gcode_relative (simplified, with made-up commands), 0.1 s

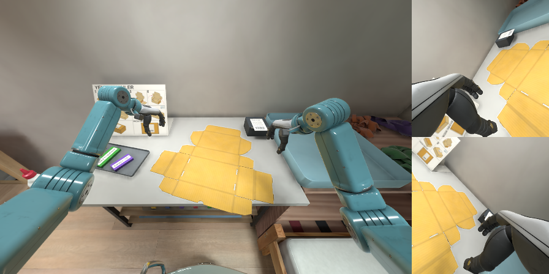R 495 -272 1155, -2 -1 -100, 100 6 -2, 66, tips 15 7 124, 21 88 126, 4 88 125. L 603 229 1145, -1 1 -100, -89 46 1, 66, tips 15 -6 124, 21 -88 126, 4 -87 125. Base. Head 0 42. Camera 108 0 1538, 74 0 -67, 0 -100 0

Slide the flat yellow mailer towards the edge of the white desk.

T1 G91 G1 X0.2 Y0.0 Z-8.8
T2 G91 G1 X0.0 Y0.0 Z-8.9 A0.0 B0.0 C0.0 S66.0
